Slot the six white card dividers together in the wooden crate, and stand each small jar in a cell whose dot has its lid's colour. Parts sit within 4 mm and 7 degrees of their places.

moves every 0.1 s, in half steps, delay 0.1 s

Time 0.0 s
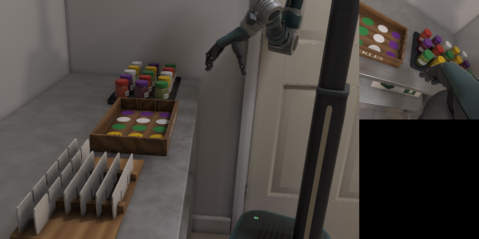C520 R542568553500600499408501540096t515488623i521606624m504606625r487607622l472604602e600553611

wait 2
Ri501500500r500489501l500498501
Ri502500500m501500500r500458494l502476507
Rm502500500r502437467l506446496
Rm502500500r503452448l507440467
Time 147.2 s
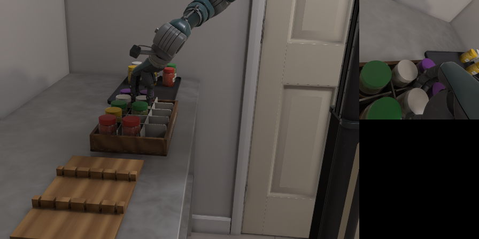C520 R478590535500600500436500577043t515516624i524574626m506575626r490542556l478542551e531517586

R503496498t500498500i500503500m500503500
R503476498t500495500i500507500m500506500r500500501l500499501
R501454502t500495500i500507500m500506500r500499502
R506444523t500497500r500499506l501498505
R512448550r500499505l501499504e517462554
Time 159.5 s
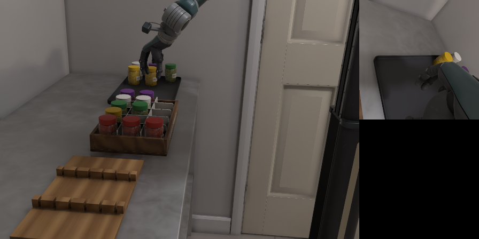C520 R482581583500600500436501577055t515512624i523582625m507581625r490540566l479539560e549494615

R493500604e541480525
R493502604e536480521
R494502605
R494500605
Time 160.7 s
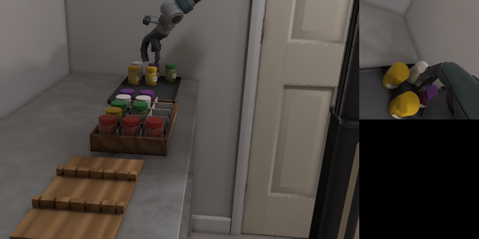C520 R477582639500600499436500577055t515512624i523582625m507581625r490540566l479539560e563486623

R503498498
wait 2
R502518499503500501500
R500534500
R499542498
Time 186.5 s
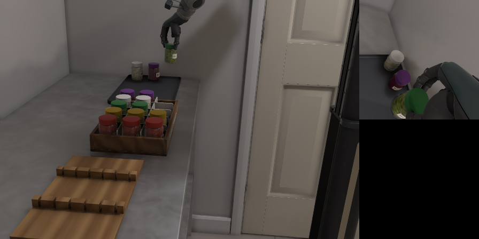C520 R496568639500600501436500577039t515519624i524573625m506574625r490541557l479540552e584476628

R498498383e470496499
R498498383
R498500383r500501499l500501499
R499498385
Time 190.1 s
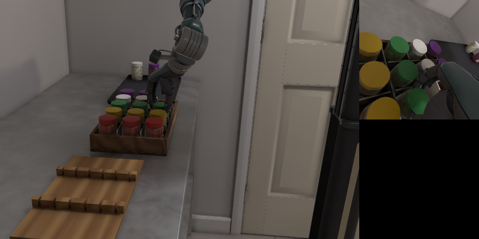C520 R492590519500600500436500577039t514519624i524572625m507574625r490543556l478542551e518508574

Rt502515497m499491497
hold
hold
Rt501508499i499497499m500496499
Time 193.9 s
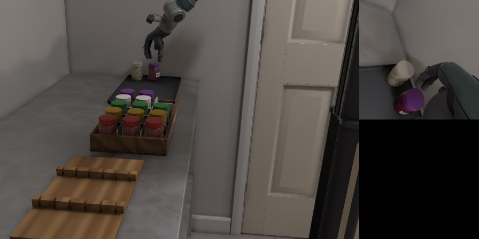C520 R479582655500600499436500577055t515511624i523582625m506582625r490540566l478540559e560481623

hold
hold
hold
R502516499502500499500
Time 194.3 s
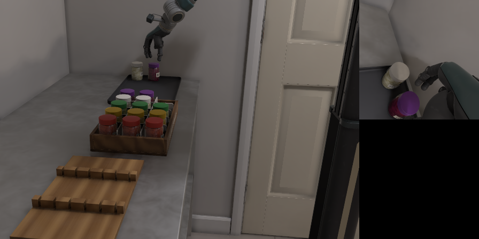C520 R479582657500600500436500577055t515511624i523582625m506582625r490540566l478540559e559481623

R500534500
R499542498
R502536499
R505522497
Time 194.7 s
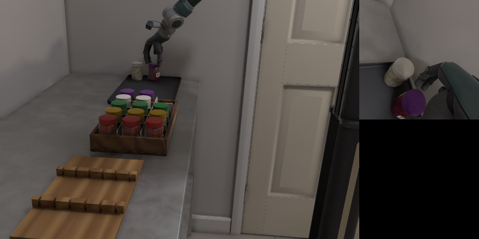C520 R479589658500600500436500577055t515511624i523582625m506582625r490540566l478540559e556485621

hold
hold
R502496496
hold
hold
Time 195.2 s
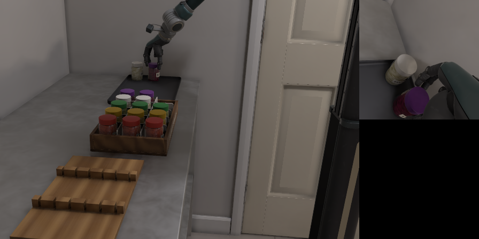C520 R479591658500600500436500577055t515511624i523582625m506582625r490540566l478540559e555487620

hold
R502496496
hold
hold
hold
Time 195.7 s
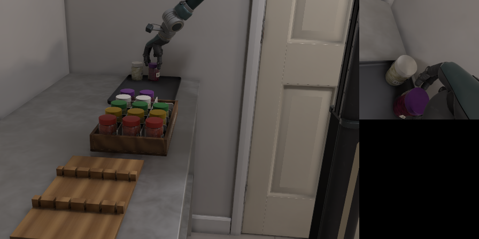C520 R479591658500600500436500577055t515511624i523582625m506582625r490540566l478540559e555487620

Rt500505500i500495500m500496500
hold
Rt500505500i500495500m500495500
Rt500504500i500495500m500496500
Rt500504500i500495500m500496500
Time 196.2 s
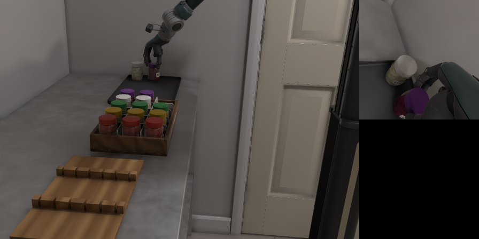C520 R479591658500600500436500577044t515517624i523575625m506576625r490540566l478540559e555487620

Rt500504500i500495500m500496500
Rt500502500i500499500m500499500
Rt500508499i500498499m500498499r500500498l501500499
Rt501514498i499495499m500495499r500500497l501500497
Ri499494499r500500497
R502484496t501514497i499492499m500492498r500500497l500500498
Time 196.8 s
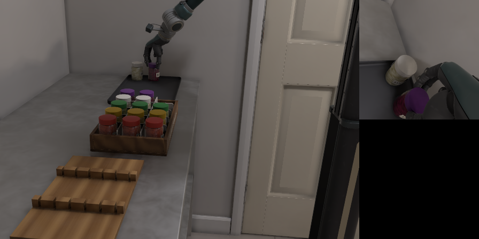C520 R479591658500600500436500577040t515519624i523574625m506575625r490540563l479540557e555487620

R502462496t501514497r500500497l500500498
R502432496r500500497l500500498e520462515
R505402497r500500497l501501498
R509402477
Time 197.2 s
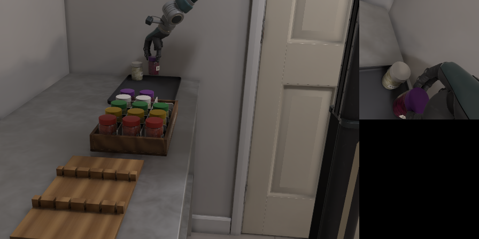C520 R479578658500600501436500577039t515519624i524573625m506575625r490540560l479540554e560479623

R512426443r500501498l500501498
R514456413
R514480396
R517494390r499501499l500501498
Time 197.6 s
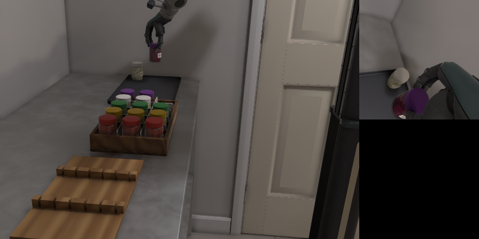C520 R481568642500600501436500577039t515519624i524573625m506575625r490541558l479541552e569475626

R519498388e494500499
R519498388e489494498
R519498388r500501499
R519498388
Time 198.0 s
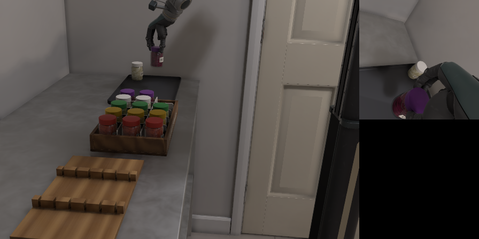C520 R484568621500600501436500577039t515519624i524573625m506575625r490541557l478542551e568475626

R516496388
R519498388
R519498388e453504484
R519498388e443508476
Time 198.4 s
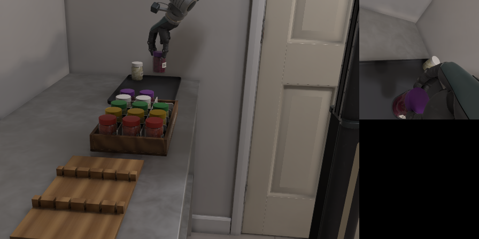C520 R488567598500600501436500577039t515519624i524573625m506575625r490542556l478542551e561477624

R517498390e440512473
R519500388e437516468
R519498388498500501500e434520460
R519498388e433522454
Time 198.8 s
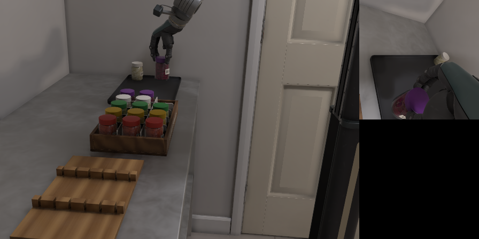C520 R491567574500600501436500577039t515519624i524573625m506575625r490542556l478542551e548479618

R518498391e430520446
R517498404
R513496426
R509498453
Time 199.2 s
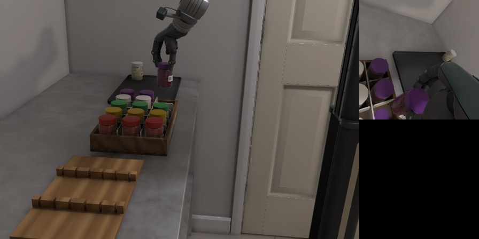C520 R494567551500600500436499577039t515519624i524573625m506575625r490542556l478542551e531485604

R507498478
hold
hold
hold
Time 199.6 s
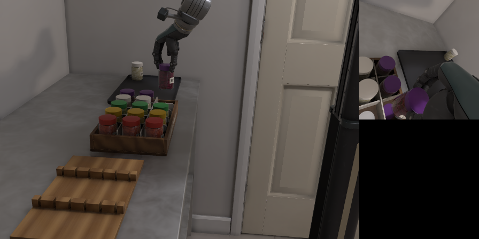C520 R495567549500600500436500577039t515519624i524573625m506575625r490542556l478542551e529486603

hold
R501498497
R499500498
hold
hold
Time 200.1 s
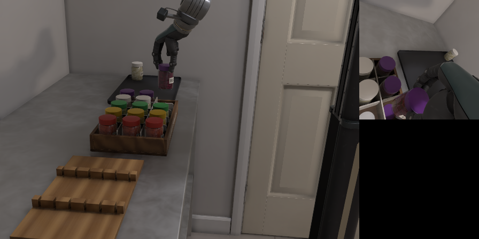C520 R494567549500600500436500577039t515519624i524573625m506575625r490542556l478542551e529486603

R503498498
hold
R503500498
R504514502
R505532504
R505546504e501520494
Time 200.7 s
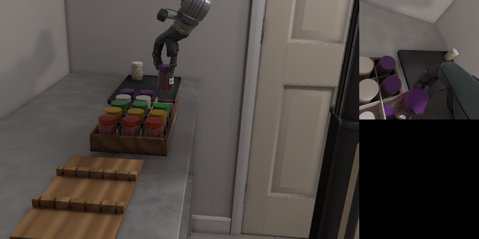C520 R494569549500600500436500577039t515519624i524573625m506575625r490542556l478542551e529487603

R502554499e496520491
R502558499
R502556496
R503548498
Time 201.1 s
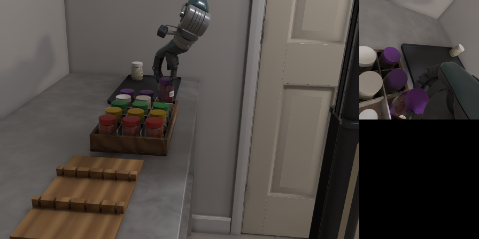C520 R495580550500600500436500577039t515519624i524573625m506575625r490542556l478542551e529492600

R503536498
R501522497
R501514497
R502508499
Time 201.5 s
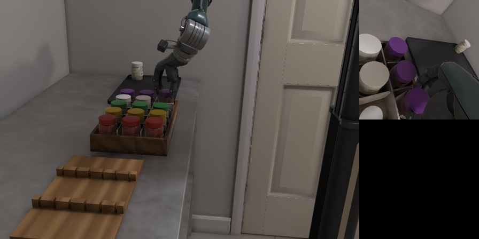C520 R495589550500600500436500577039t515519624i524573625m506575625r490542556l478542551e529498598

R502506499
hold
hold
Rt500511498i500494499m500494499r500501500
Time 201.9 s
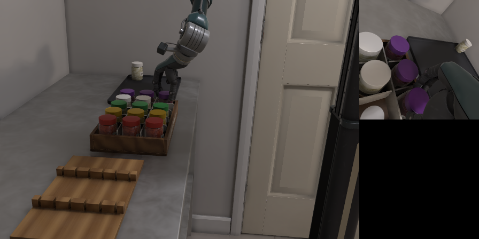C520 R495590550500600500436500577039t515519624i524573625m506574625r490542556l478542551e529499598

R503498498t500504500i500498500m500498500
Rt500499500i500501500m500501500r500499500
Rt500499500i500501500m500501500r500499500
Rt500498500i500502500m500502500
R502496499t500498500i500503500m500502500e496490501
R502476499t500495500i500507500m500505500r500500501l500499501
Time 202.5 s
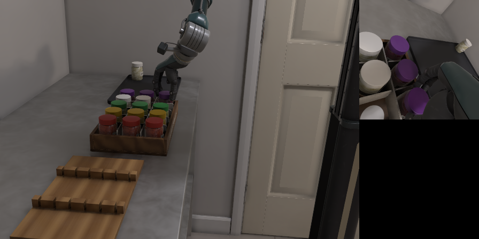C520 R495590550500600500436500577044t515517624i524575626m507577625r490542556l478542551e529499598

R499456503r500498503l501497503
R496444522m500503500r500499506l500499504
R486446548l500499503
R477468573m500501500r500500503l500499505e539456551
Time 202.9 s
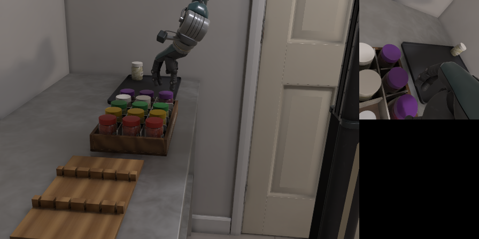C520 R493580555500600500436500577054t515512624i524581626m507581625r490540562l478540554e532491604

R472492591r500500502e545464549
R470502598r500500502l501500504e547470545
R470502598r500500502
R470502598r500500502
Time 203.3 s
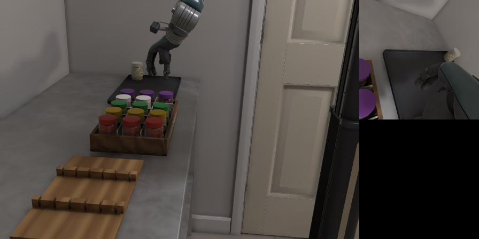C520 R488579573500600500436500577055t515512624i524581626m507582625r490540564l479539559e539485611

R470500598r500500502
R470500598e535484523
R470502598e526484516
R470502598e521488513
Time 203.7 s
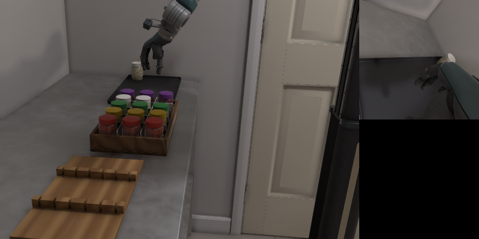C520 R480580597500600500436500577055t515512624i524581626m507582625r490540566l479539560e550481618

R471502599
R471502599
R472502598
R471502597e496500498
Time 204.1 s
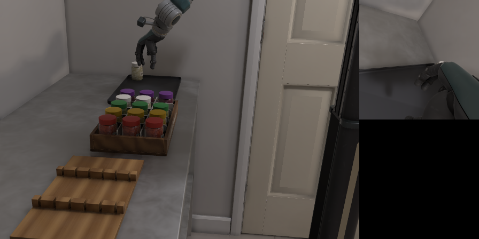C520 R474581617500600499436500577055t515512624i524581626m507582625r490540566l479539560e552480620

R470502598e486504493
R468500596e481508489
R471502597e473516485
R473502596502500499500e465520477
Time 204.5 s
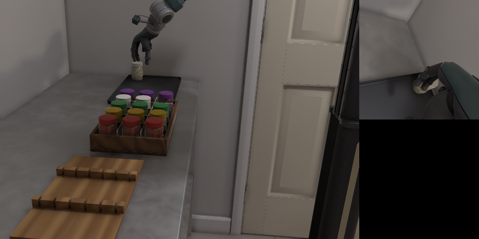C520 R467582641500600499436501577055t515512624i524581626m507582625r490540566l479539560e549482618

R472500591
R477498573501500502500
R486498551
R497498524
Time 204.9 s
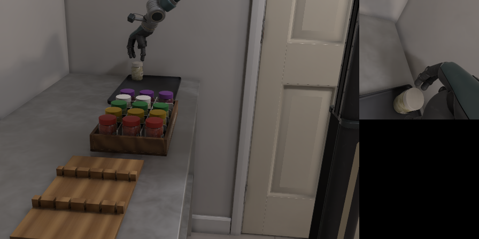C520 R461582658500600499436501577055t515512624i524581626m507582625r490540566l479539560e543487613

R503498505
hold
R504498495
R504500495
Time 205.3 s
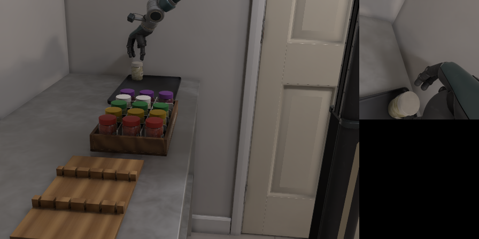C520 R461582659500600500436500577055t515512624i524581626m507582625r490540566l479539560e542488613

R503516498502500499500
R503530501
R503538498
R505534497
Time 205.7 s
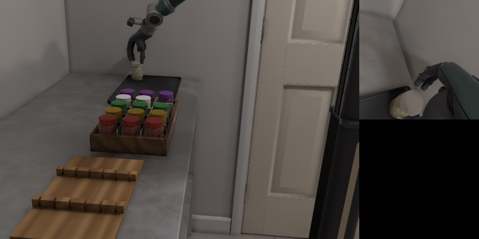C520 R461587660500600500436500577055t515512624i524581626m507582625r490540566l479539560e540492610

R506520494
hold
hold
R504494495
hold
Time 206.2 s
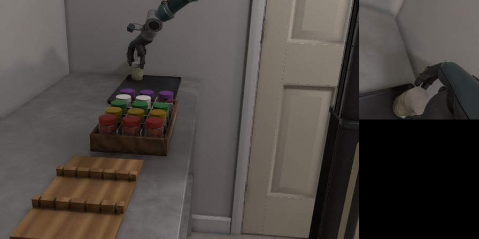C520 R461591660500600500436500577055t515512624i524581626m507582625r490540566l479539560e539497607

hold
hold
hold
R506494494
R507492493
